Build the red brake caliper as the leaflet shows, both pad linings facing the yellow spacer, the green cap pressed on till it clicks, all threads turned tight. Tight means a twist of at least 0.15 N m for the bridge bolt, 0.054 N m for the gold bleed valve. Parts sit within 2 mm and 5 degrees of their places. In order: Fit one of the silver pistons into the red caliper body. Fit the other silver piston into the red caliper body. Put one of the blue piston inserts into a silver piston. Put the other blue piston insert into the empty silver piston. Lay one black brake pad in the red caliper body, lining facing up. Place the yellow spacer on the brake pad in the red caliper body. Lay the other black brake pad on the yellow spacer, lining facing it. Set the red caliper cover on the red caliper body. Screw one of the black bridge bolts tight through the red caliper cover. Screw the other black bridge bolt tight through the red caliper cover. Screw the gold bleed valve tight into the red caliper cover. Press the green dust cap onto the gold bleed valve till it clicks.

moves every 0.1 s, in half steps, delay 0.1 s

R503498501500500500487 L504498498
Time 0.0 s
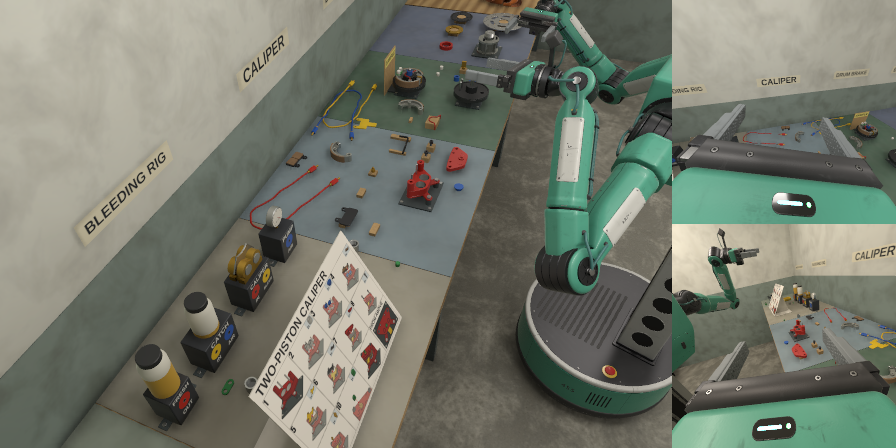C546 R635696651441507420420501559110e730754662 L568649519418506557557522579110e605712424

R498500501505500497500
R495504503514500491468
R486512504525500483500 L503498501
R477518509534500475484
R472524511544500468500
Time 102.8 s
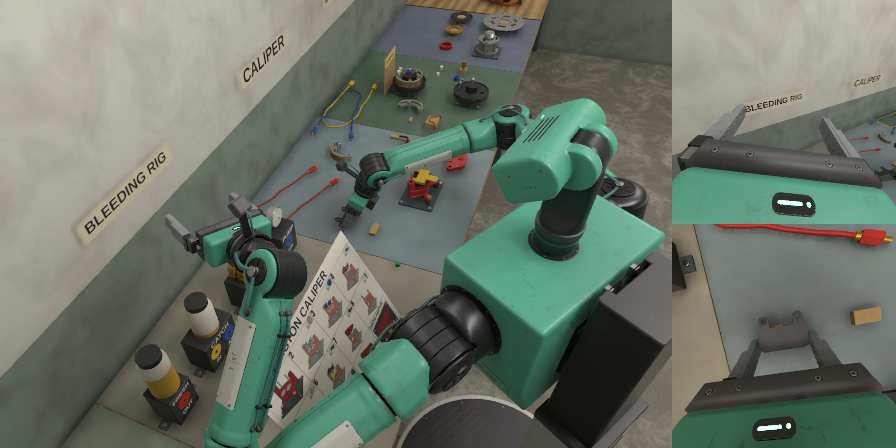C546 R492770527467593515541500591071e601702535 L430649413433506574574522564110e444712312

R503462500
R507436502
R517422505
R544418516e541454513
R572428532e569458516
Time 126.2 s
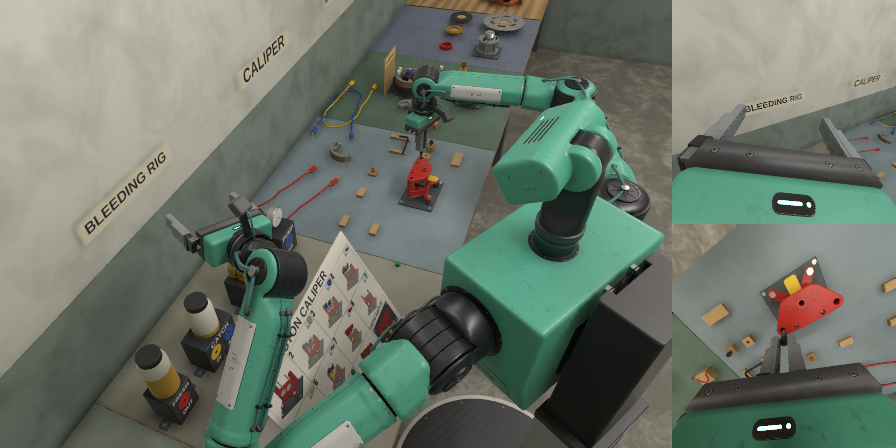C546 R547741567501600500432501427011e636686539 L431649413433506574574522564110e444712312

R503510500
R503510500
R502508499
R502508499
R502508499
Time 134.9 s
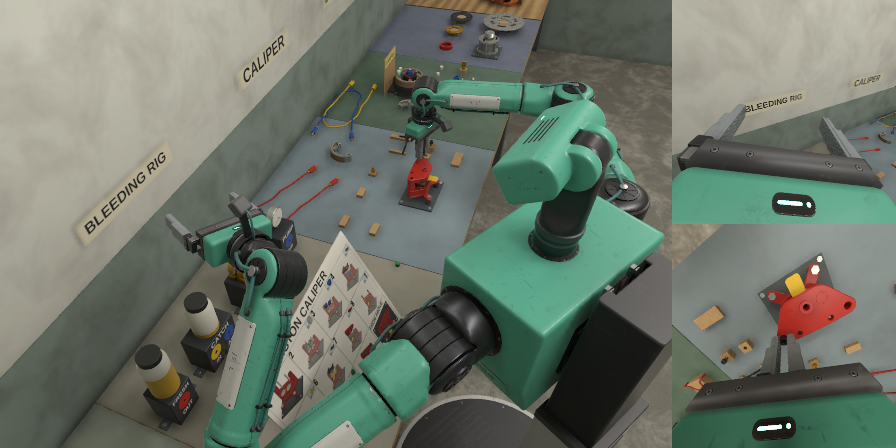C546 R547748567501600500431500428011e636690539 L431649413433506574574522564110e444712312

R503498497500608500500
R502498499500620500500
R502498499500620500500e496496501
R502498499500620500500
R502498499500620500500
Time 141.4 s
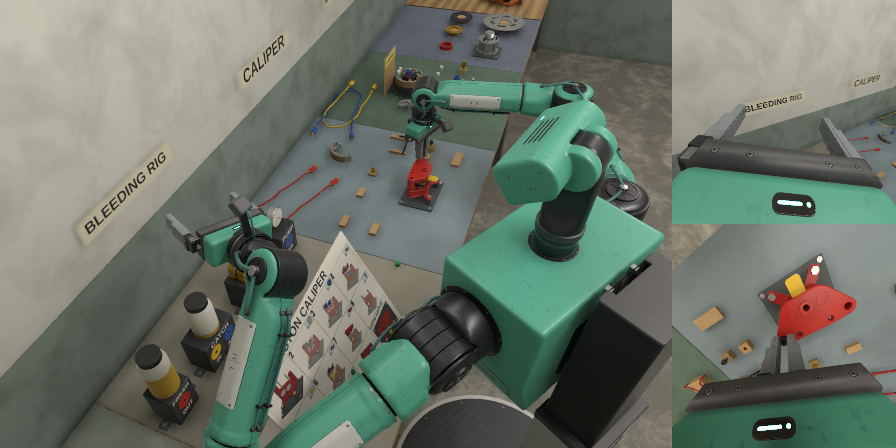C546 R547748567501600500427500432010e636690539 L431649413433506574574522564110e444712312

R502498499500608500500
R502498499500618500500
R502498499500620500500
R502498499500620500500
R502498499500622500500e496496501
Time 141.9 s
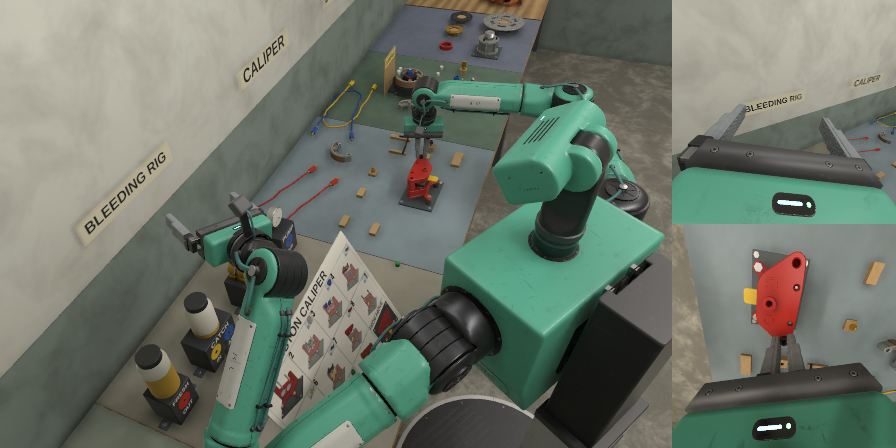C546 R547748567500600500402500519010e637691539 L431648413433506574574522564110e444712312

R502498499500622500500
R502498499500620500500
R502498499500620500500
R502498499500622500500
R500498500500622500500
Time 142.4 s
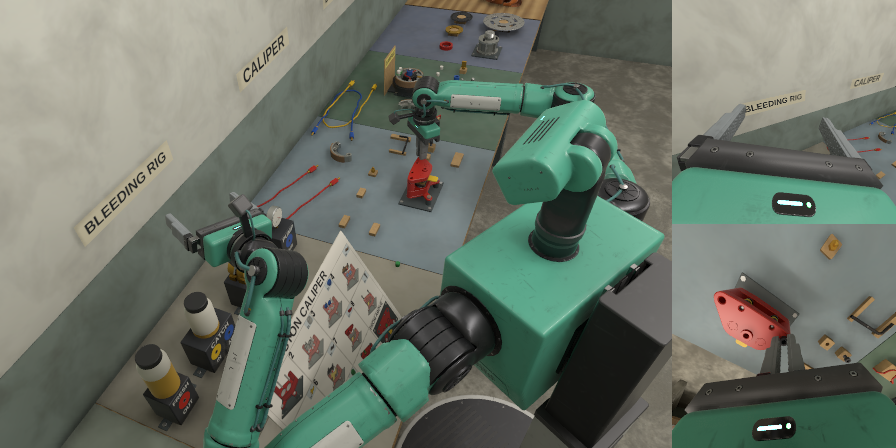C546 R547748567500600500484500599010e637691539 L431648413433506574574522564110e444712312

R500498500500620500500e496494501
R500498500500620500500
R500498500500622500500
R500498500500622500500
R500498500500620500500
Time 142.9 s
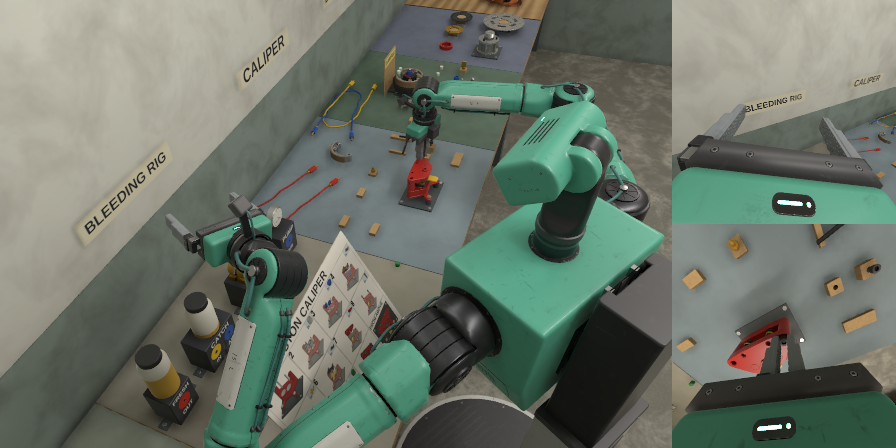C546 R547748567500600500581500558010e637690539 L431648413433506574574522564110e444711312

R500498500500620500500
R500498500500622500500
R500498500500622500500e496494501
R500498500500622500500
R500498500500620500500
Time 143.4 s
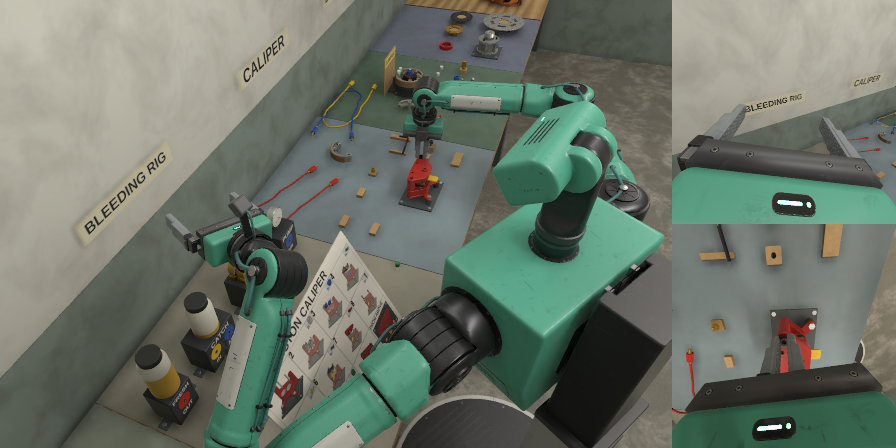C546 R547748567500600500588500453010e637690539 L431648413433506574574522564110e444711312

R502498499500620500500
R502498499500620500500
R502498499500596500500
R502498499500548500500
hold
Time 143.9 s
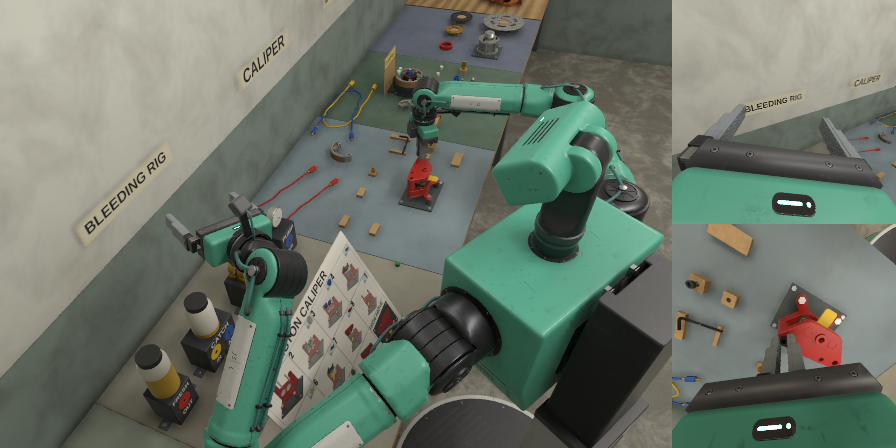C546 R547748567500600500521500402010e637691539 L431648413433506574574522564110e444711312

hold
R502498499500500500511
hold
hold
hold
R503498500500492500500
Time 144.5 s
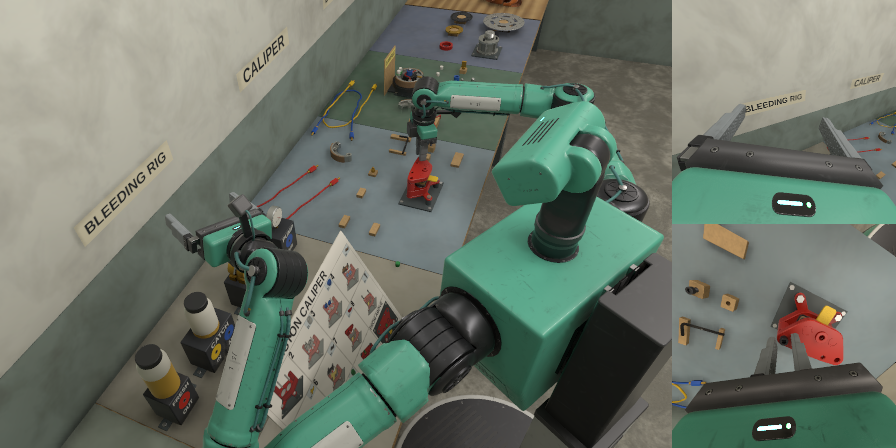C546 R547748567500600500520500402021e637691539 L431649413433506574574522564110e444711312

R502498499500450500500
R502498499500406500500
R502500499500384500500e497498500
R502500499500380500500
R502498499500380500500
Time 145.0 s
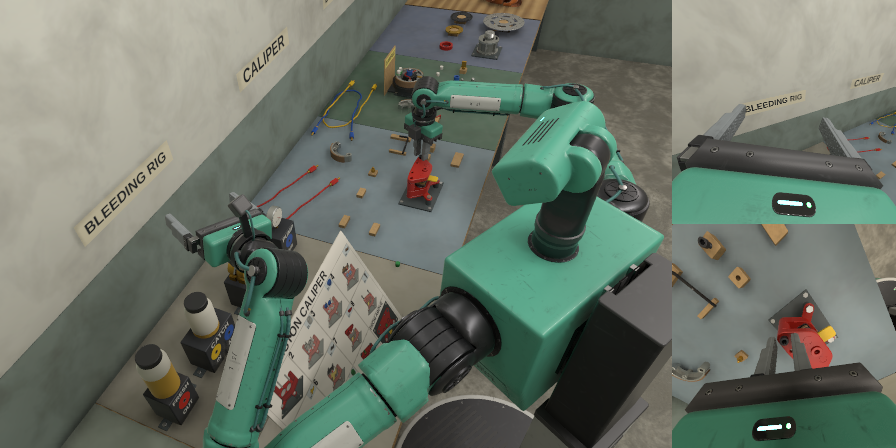C546 R547748567500600500577500436021e637690539 L431648413433506574574522564110e444712312

R502498499501378502500
R503498500501378502500
R503498500500378500500e496494501
R502498499500380500500
R502498499500380500500
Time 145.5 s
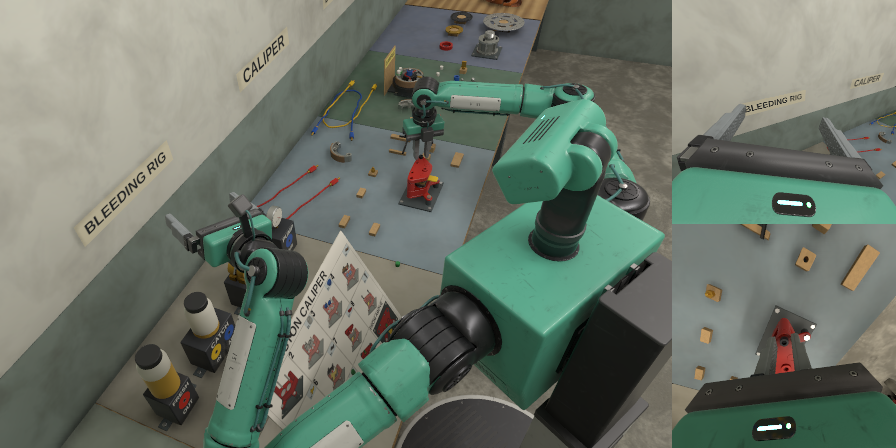C546 R547748567500600500591500541021e637690539 L431649413433506574574522564110e444712312

R503498497500378500500
R502498499501378502500
R502498499501380502500
R502498499500378500500
R503498497500380500500e496494501
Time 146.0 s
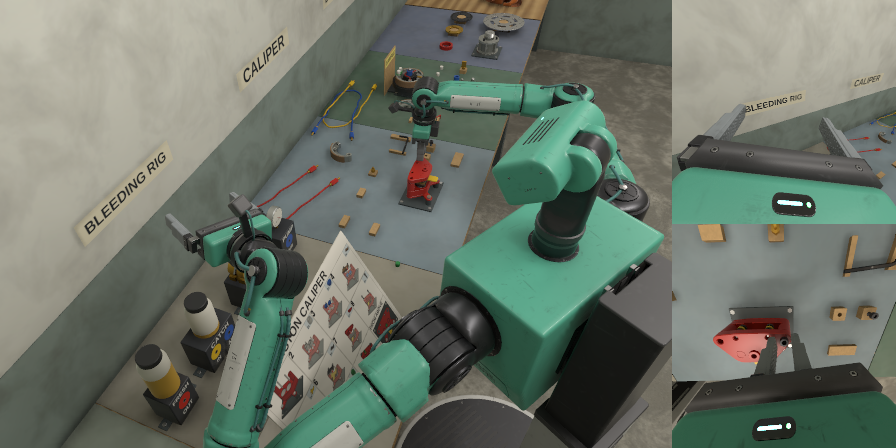C546 R547748567500600500504500600021e637691539 L431648413433506574574522564110e444711312

R502500499500378500500
R503498500500380500500
R503498500500378500500
R503498500500378500500
R503500497500380500500
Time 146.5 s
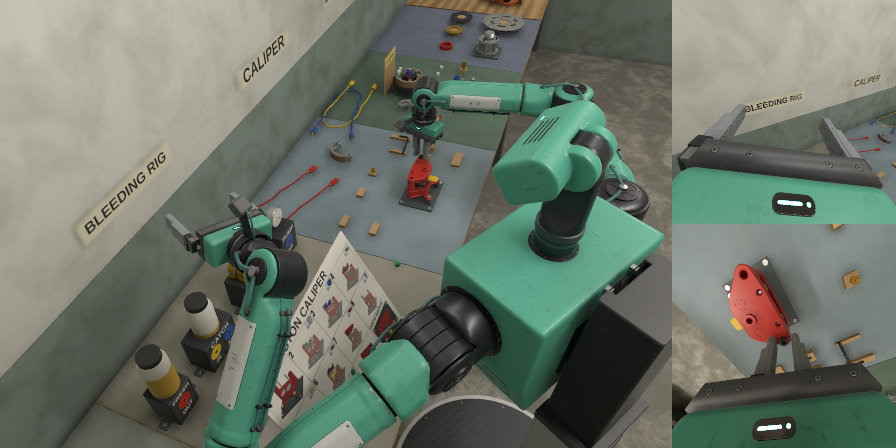C546 R547748567500600500412500548021e637690539 L431649413433506574574522564110e444712312

R502498499500380500500
R502498499500380500500e496492501
R502498499500380500500
R502498499500386500500
R502498499500428500500
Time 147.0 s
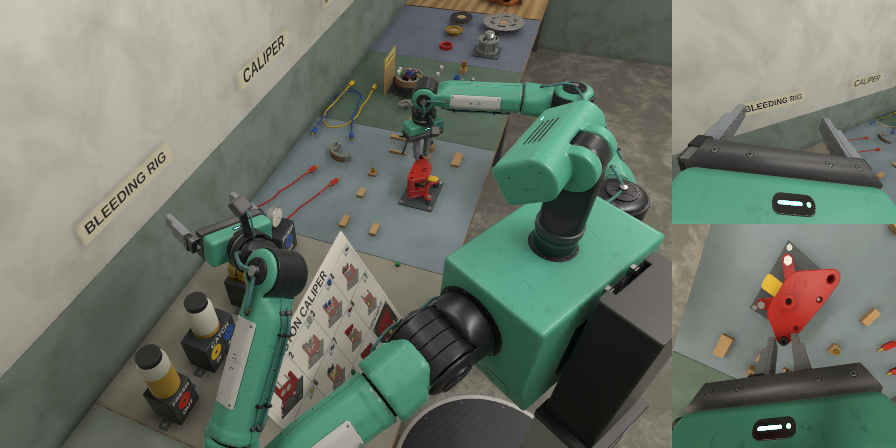C546 R547748567500600500417500444021e637690539 L431649413433506574574522564110e444712312

R502498499500472500500
hold
hold
R503498500500500500478
hold
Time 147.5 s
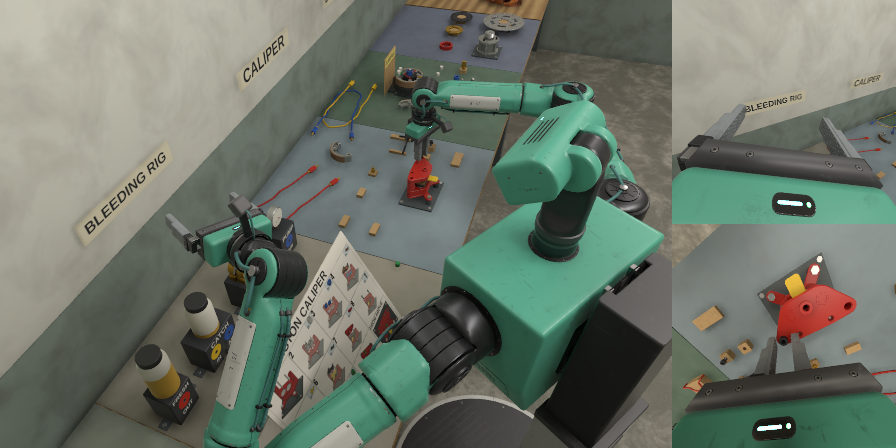C546 R547748567500600500432500427020e636690539 L431649413433506574574522564110e444711312

hold
hold
R502498499500510500500
R502498499500550500500
R502498499500594500500
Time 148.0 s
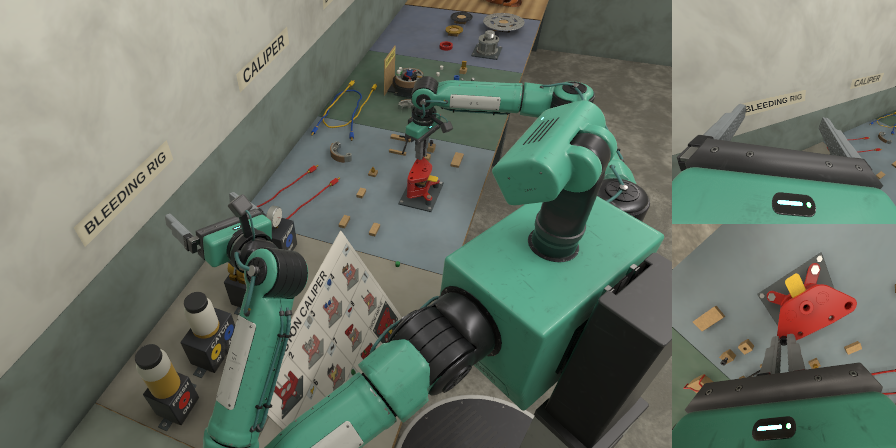C546 R547748567500600500427500431010e636690539 L431649413433506574574522564110e444711312

R502498499500616500500
R502498499500620500500
R502498499500620500500e496496501
R502498499500620500500
R500498497500620500500
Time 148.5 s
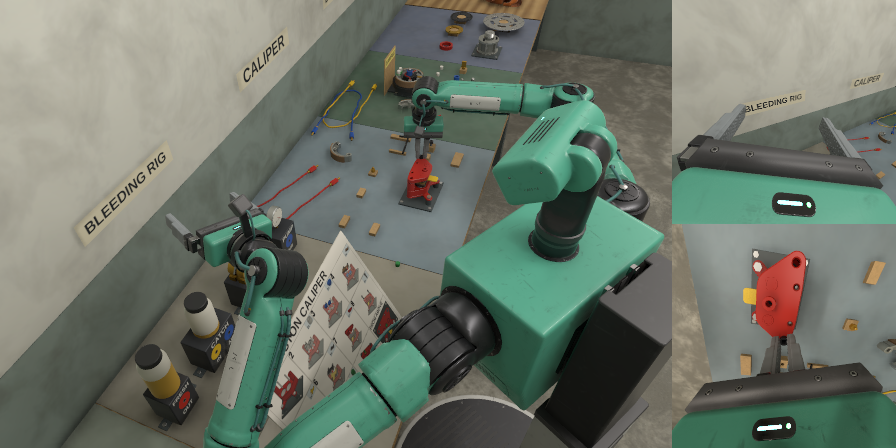C546 R547748567500600500404500529010e637690539 L431648413433506574574522564110e444711312

R500498497500622500500
R500498497500622500500
R500498497500622500500
R500498497500622500500e496496501
R500498500500620500500
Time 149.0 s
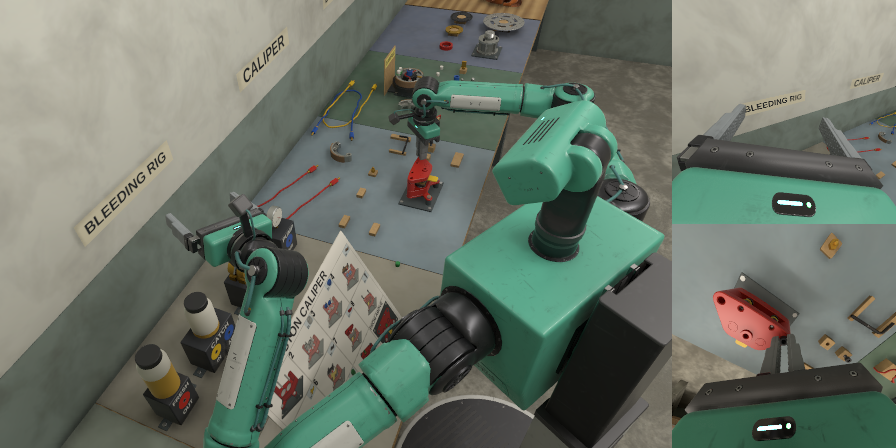C546 R548748567500600500484500599010e637690539 L431648413433506574574522564110e444711312

R500498500500620500500
R500498500500620500500
R500498500500622500500
R500498500500622500500
R500498500500620500500
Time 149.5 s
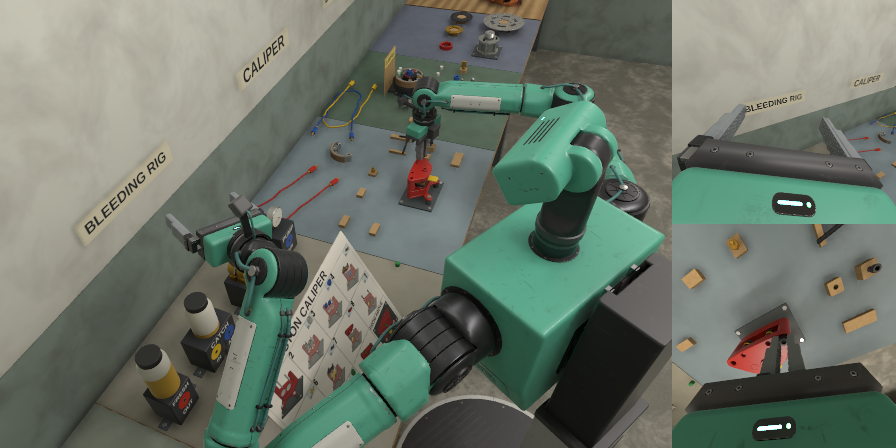C546 R547748567500600499581500558010e637691539 L431648413433506574574522564110e444711312

R500498500502620499500e497498500
R500498500502622499500
R500498500500622500500
R500498500500620500500
R501498502500622500500e496494501
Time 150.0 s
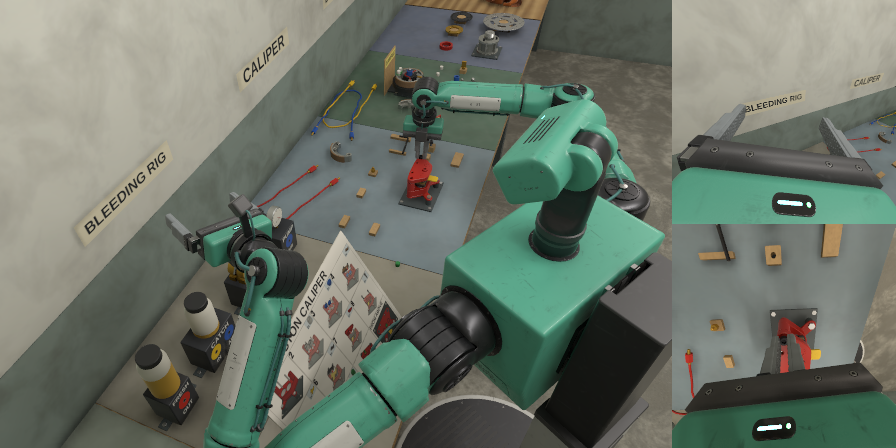C546 R547749567500600500589500453010e637691539 L431649413433506574574522564110e444712312

R503498500500622500500
R503498500502614499500
R503498500502572499500
hold
hold
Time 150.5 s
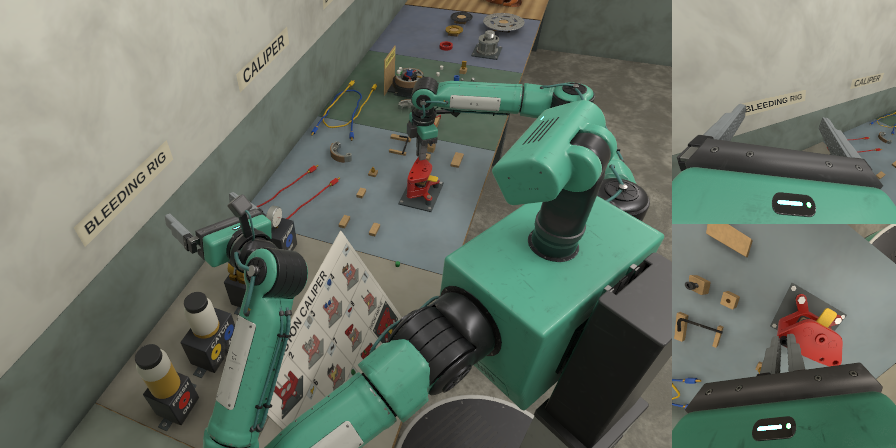C546 R547749567500600500521500402010e637690539 L430649413433506574574522564110e444712312

hold
R502498499500500500511
hold
hold
hold
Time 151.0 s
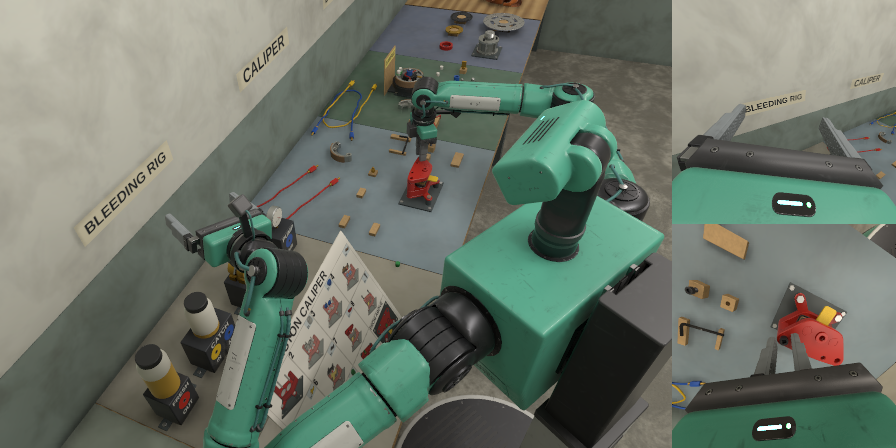C546 R547749567500600500521500402021e637690539 L431649413433506574574522564110e444712312

R502500499501474502500
R502500499501428502500
R503498500500394500500
R503498500500382500500
R502498499500380500500
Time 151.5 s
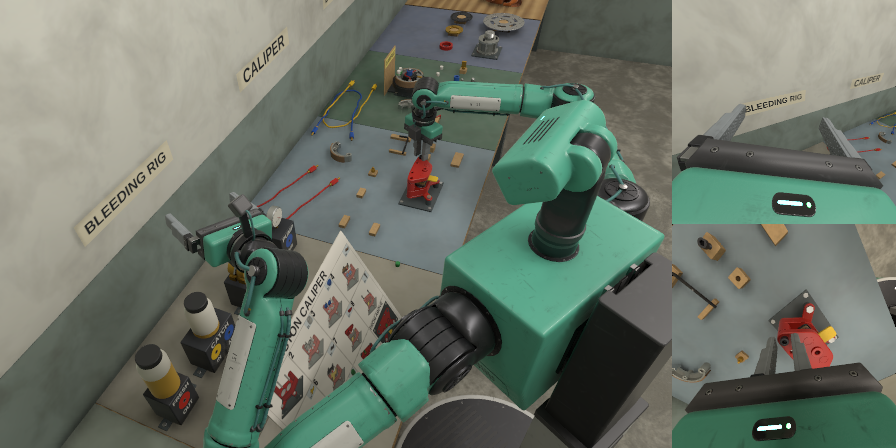C546 R547749567500600500577500436021e637691539 L431649413433506574574522564110e444712312

R503498497500380500500e496494501
R502498499500380500500
R502498499501380502500
R502498499501380502500
R502498499500380500500
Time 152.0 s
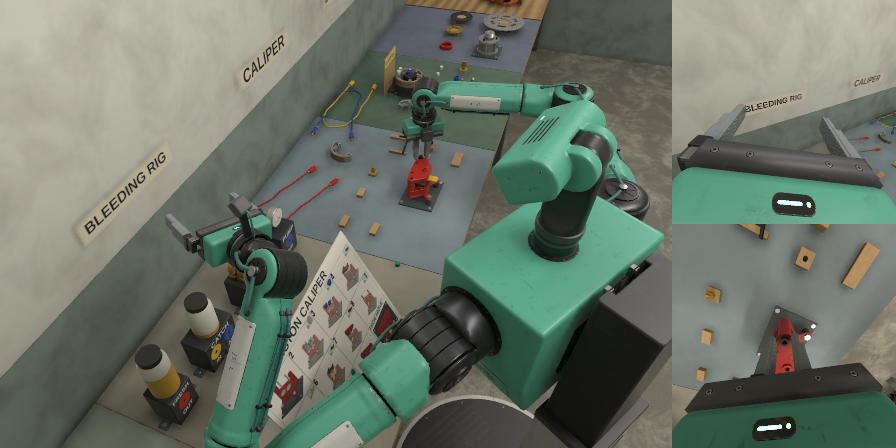C546 R547749567500600500592500539021e637691539 L431649413433506574574522564110e444712312

R503498497500380500500
R502500499500380500500
R503498500500380500500e496494501
R502498499500380500500
R502498499500380500500
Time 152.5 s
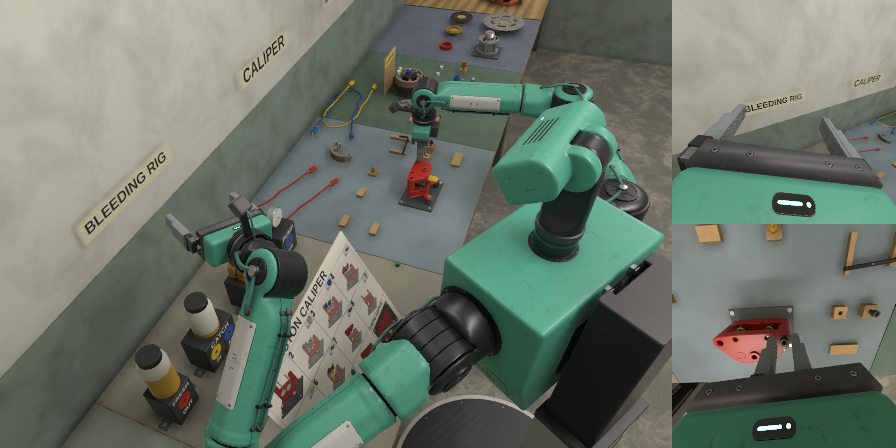C546 R547749567500600500517500599021e637690539 L431649413433506574574522564110e444712312

R502498499498380501500
R502498499498380501500
R502498499501380502500
R502498499501380502500e496494501
R504498499500380500500
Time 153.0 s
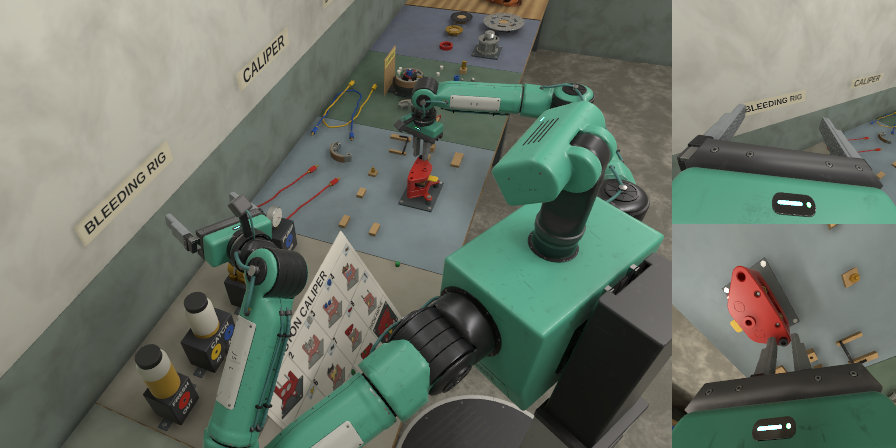C546 R547749567500600500414500551021e637690539 L431648413433506574574522564110e444711312

R504498499500380500500
R502500499500380500500
R502498499500382500500
R502498499500382500500
R502498499500406500500
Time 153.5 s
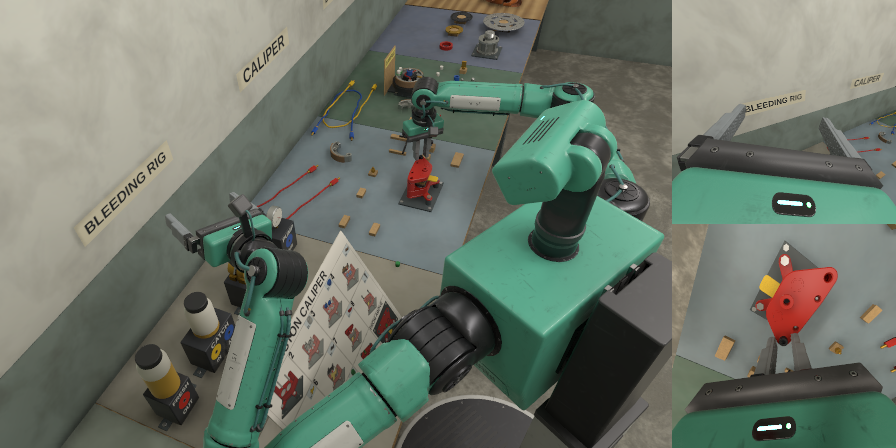C546 R547749567500600500415500447021e637690539 L431649413433506574574522564110e444712312

R502500499500452500500
hold
hold
hold
R503498500500500500478
hold
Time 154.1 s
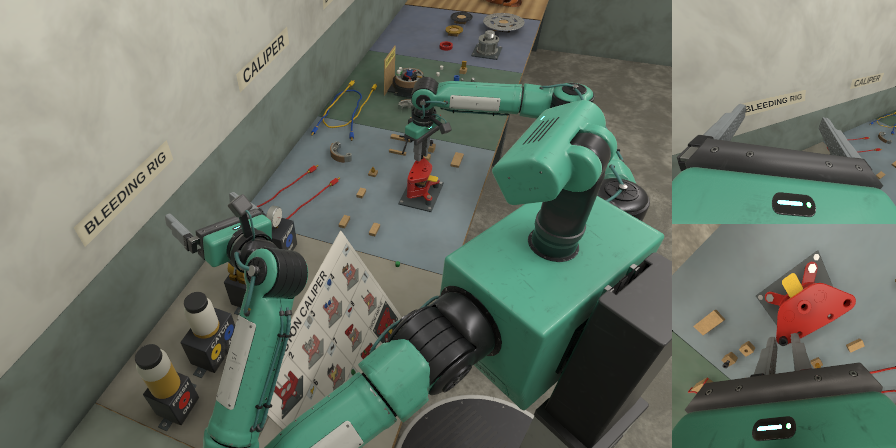C546 R547749567500600500428500430018e636691539 L431649413433506574574522564110e444712312

R502498499
hold
R502498499500526500500
R502498499500574500500e496492501
R502498499500608500500
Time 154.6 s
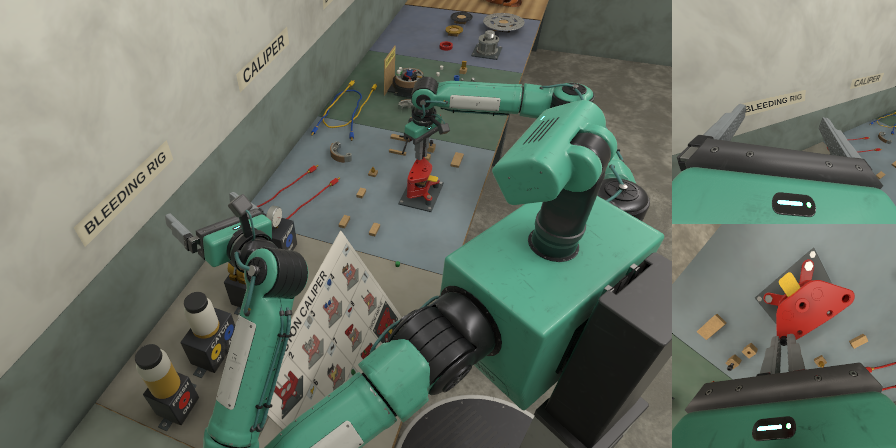C546 R547749567500600500414500449011e636690539 L431648413433506574574522564110e444712312

R502498499500620500500
R502498499500620500500
R500498497500620500500
R500498497500622500500
R500498497500620500500
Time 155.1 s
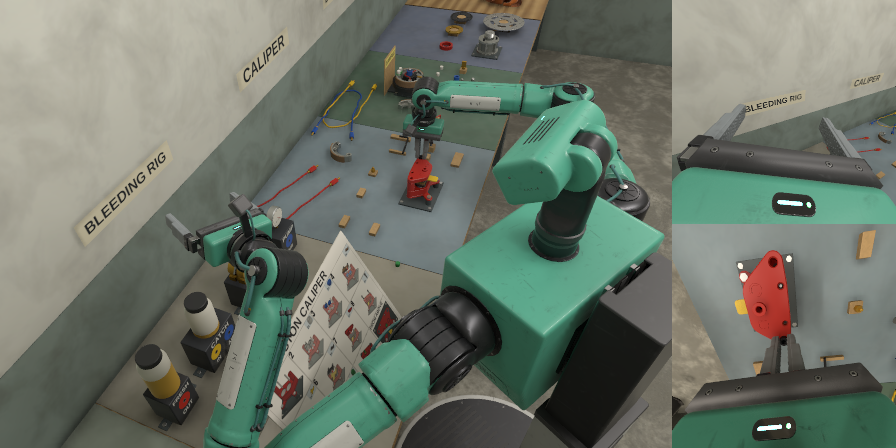C546 R547749567500600499416500554010e637691539 L431648413433506574574522564110e444712312

R500498497500620500500
R500498497500622500500e496496501
R500498497500622500500
R499498498500620500500
R499498498500620500500
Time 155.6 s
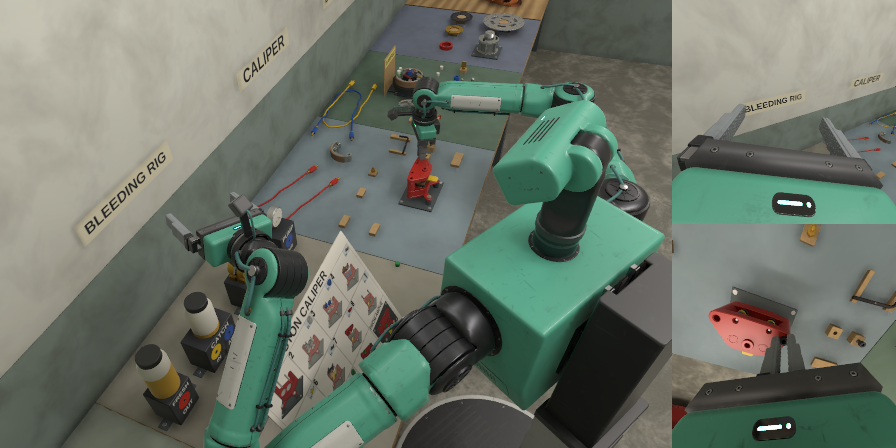C546 R548749567500600500511500599010e637690539 L431648413433506574574522564110e444712312

R499498498500620500500
R500498500500620500500
R500498500500620500500e496494501
R500498500500622500500
R500498500500620500500
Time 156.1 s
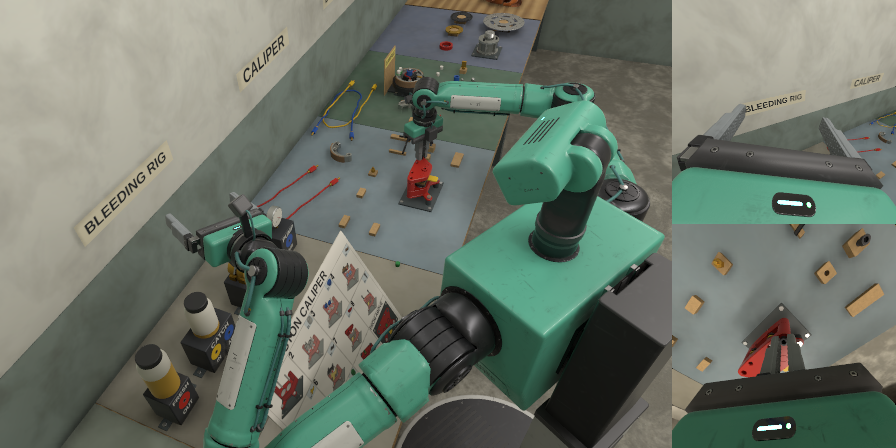C546 R547749567500600500589500545010e637691539 L431648413433506574574522564110e444711312

R500498500500620500500
R500498500502622499500
R500498500502622499500
R500498500500622500500
R502498499500476500500
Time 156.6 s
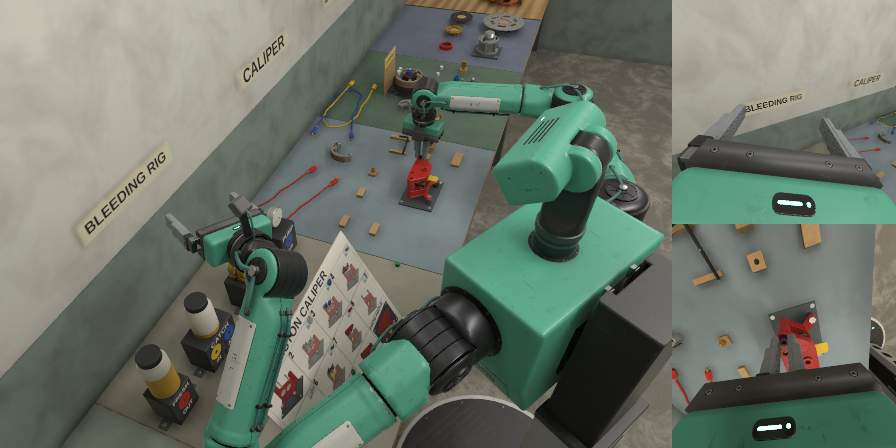C546 R547749567500600500574500432012e637691539 L431648413433506574574522564110e444711312

R502498499500424500500
hold
hold
hold
R502498499501502502510
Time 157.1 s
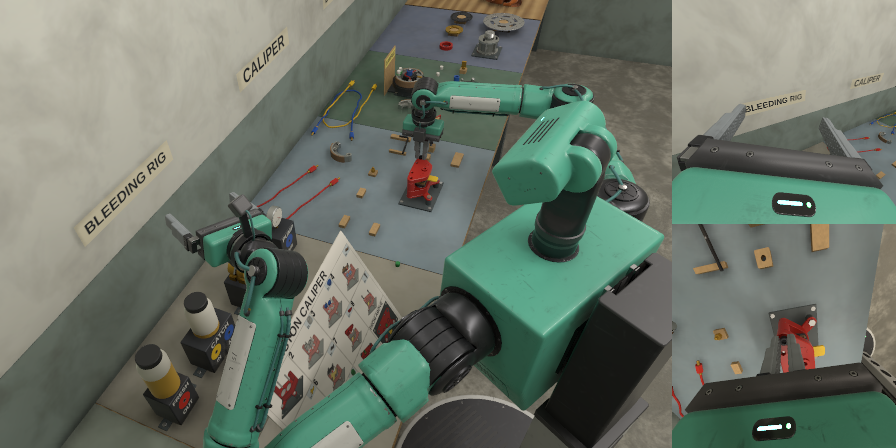C546 R547749567501600500592499460011e636691539 L431648413433506574574522564110e444711312

hold
R502498499500500500500
hold
R502496499
R503482500
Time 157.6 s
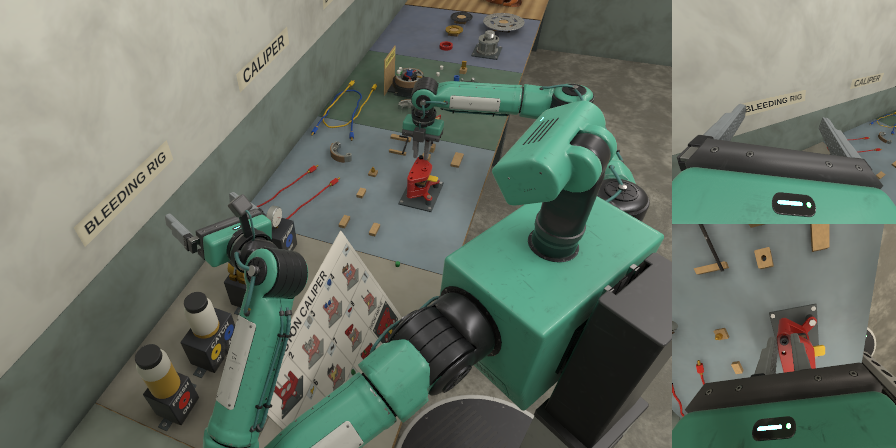C546 R547749567501600500592499460021e636691539 L431649413433506574574522564110e444711312

R503464500
R504452502
R505454506500494500500
R507464512500472500500
R509480518500446500504
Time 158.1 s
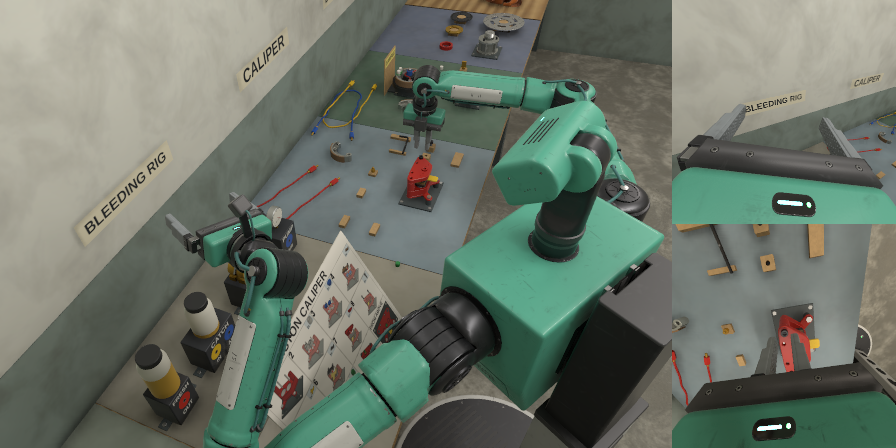C546 R548739569501600500595500468021e637687539 L431648413433506574574522564110e444711312

R514490530500418500500e497490500
R517496540498400501503
R518498545500392503500
R519500546501388502500
R521502545501386502500
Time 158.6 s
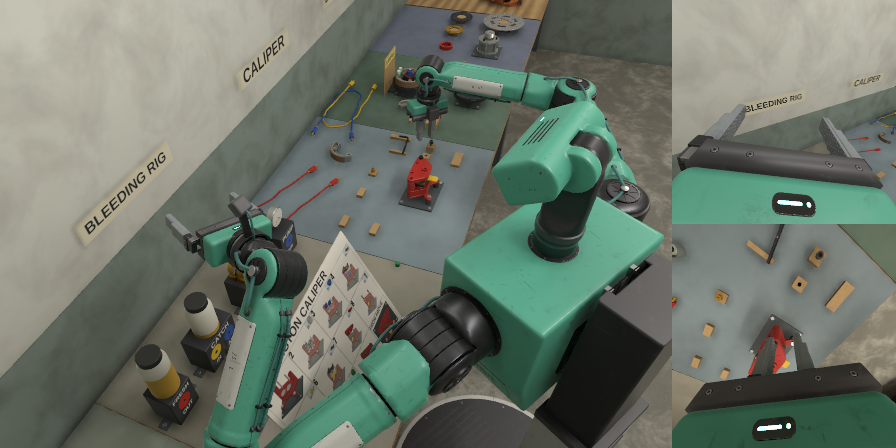C546 R552738579500600500585500553026e636687539 L431649413433506574574522564110e444711312

R521504545500386500500
R519506546500386500500
R518508545501386502500
R517512543501386502500
R518514542501386502500
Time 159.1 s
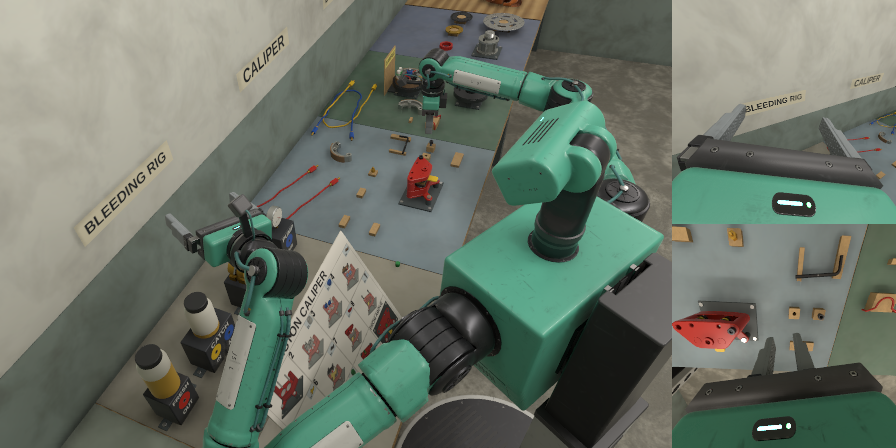C546 R556740591500600499498501600026e634688539 L431649413433506574574522564110e444711312

R517516540500386500500
R517518540500386500500e478502502
R516520539501386502500
R516520536501386502500
R515522532500388500500
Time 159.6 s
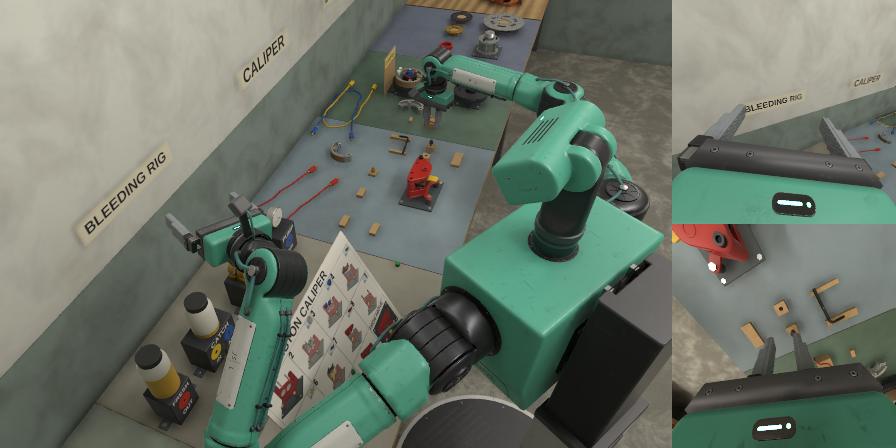C546 R560745602500600499412501548026e630690540 L431649413433506574574522564110e444712312

R513524528502396499500
R513534528503422500500
R513544526501450502500
R508546517500476500500
R504542505
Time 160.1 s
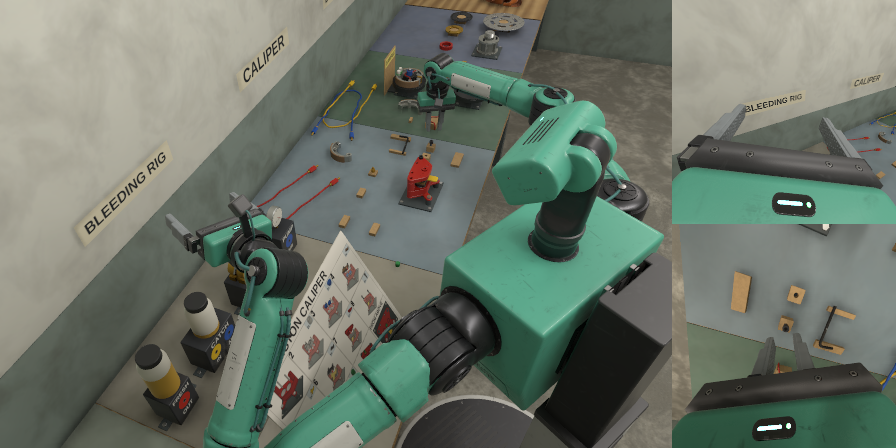C546 R563755609500600500401500489026e625694539 L431648413433506574574522564110e444712312

R502532499
R502518499
R502508499
R502504499
hold
